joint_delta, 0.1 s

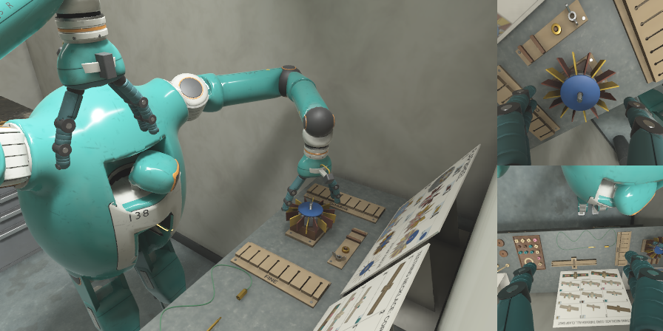R joints 118 63 -45 114 134 -115 5, 270 -140 436, 0 1 -100, 0 100 1, 126, tips 0 -75 146, 12 74 147, -12 74 147. L joints 59 83 -48 119 -91 89 -77, 384 330 104, -3 3 -100, -60 -80 -1, 126, tips 0 75 146, 12 -73 147, -12 -74 147. Torso joints 473. Base. Camera 742 -399 660, -54 69 -48, 79 61 -2

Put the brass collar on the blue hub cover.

Lt500496500i500504500m500504500 B500500500
